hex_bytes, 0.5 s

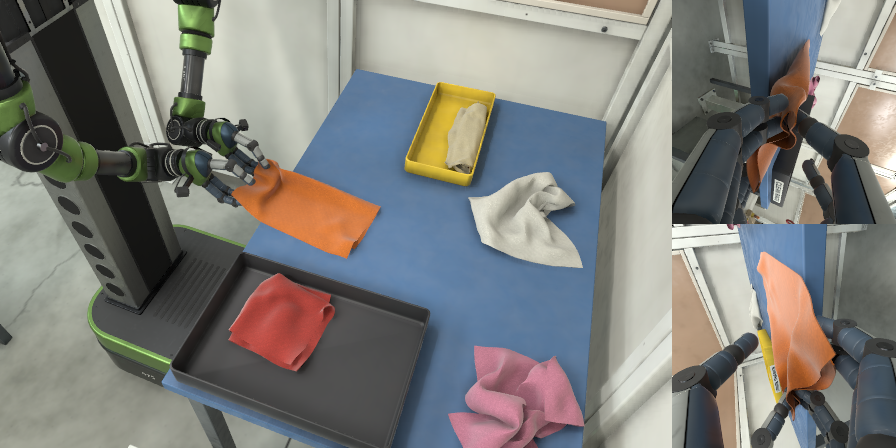R -201 847 838, 90 32 -28, -30 95 12, 48, tips 0 -33 146, 12 32 147, -12 32 147. L -171 855 920, 80 31 -51, 29 -95 -12, 0, tips 0 8 146, 12 -5 148, -12 -5 147. Base. Camera 892, 0 75 66, 100 0 0

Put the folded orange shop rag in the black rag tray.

7FD8597D48328947FCC5780086F8018007A58018007A6801800800800800800800FFF800800800800800800800800800800800800
